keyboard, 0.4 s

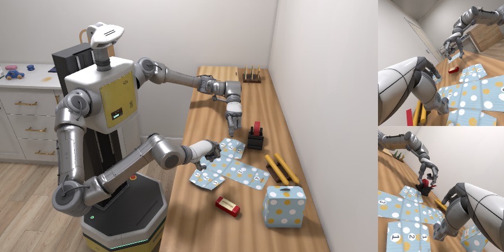R 76 704 822, 42 87 26, 74 -50 46, 38, tips 13 14 127, 16 89 129, 7 47 80, -11 44 71. L 174 703 993, -2 87 -50, 3 50 87, 38, tips 13 -14 127, 16 -88 129, 7 -47 80, -11 -44 72. Base. Camera 1643, -1 55 83, 100 1 0

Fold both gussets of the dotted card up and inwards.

R> a13 f18 s23 x1 L> d13 f17 w23 x1
